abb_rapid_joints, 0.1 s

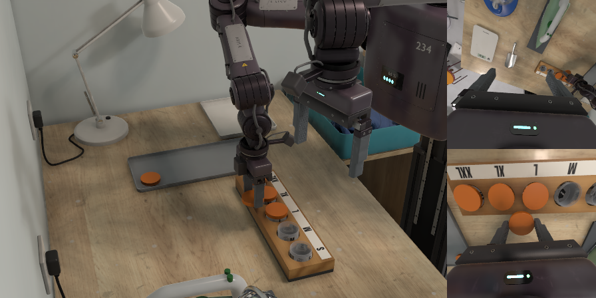R joints 91 49 -110 116 -73 -7 -9, 398 -195 891, 0 0 -100, 27 96 0, 54. L joints 145 6 -146 64 -85 66 122, 558 179 1269, 0 0 -100, 0 -100 0, 110. Torso joints 765. Base. Camera 1148 722 1774, -49 -68 -53, -81 59 -1
T_ROB_R: MoveAbsJ [91.3,49.3,-109.8,115.6,-72.7,-7.3,-9.3], vmax, fine, tool0;
T_ROB_R: g_MoveTo 54.4;
T_ROB_L: MoveAbsJ [144.6,6.0,-145.7,63.8,-85.0,66.4,121.8], vmax, fine, tool0;
T_ROB_L: g_MoveTo 110.0;
Set_torso [764.6];
Set_base [0.0,0.0,0.0];

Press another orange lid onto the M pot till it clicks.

T_ROB_R: MoveAbsJ [90.6,42.7,-108.9,115.4,-73.2,-7.5,-11.7], vmax, fine, tool0;
T_ROB_R: g_MoveTo 45.8;
